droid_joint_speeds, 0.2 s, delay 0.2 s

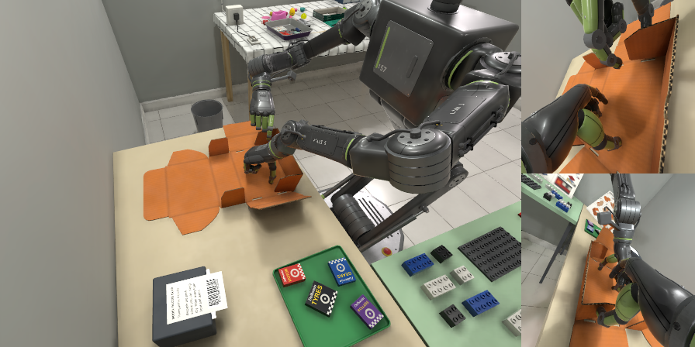R joints 32 44 -37 110 86 -59 -37, 430 -97 861, 9 30 -95, 26 91 31, 42, tips 15 7 118, 15 85 118, 6 44 74, -10 40 66, -21 39 60. L joints 85 25 -112 97 50 -39 45, 496 7 796, 8 7 -99, -66 75 0, 49, tips 13 -2 124, 15 -89 124, 6 -44 75, -10 -40 66, -21 -39 60. Torso joints 380. Base. Camera 683 554 1415, -23 -65 -73, -94 33 1

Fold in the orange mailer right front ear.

[0.01, -0.19, -0.15, -0.03, 0.06, -0.09, -0.21, 0.59, 0.000, 0.000, 0.000, 0.000, 0.000, 0.000, 0.000, 0.000, 0.000, 0.000, 0.000, 0.000, 0.000, 0.000, 0.000, 0.00, 0.00, 0.00, 0.00, 0.00, 0.00, 0.00, 0.64, 0.000, 0.000, 0.000, 0.000, -0.006, 0.003, 0.000, 0.000, 0.000, 0.000, 0.000, 0.000, 0.000, 0.000, 0.000, 0.000, 0.000, 0.000, 0.00]
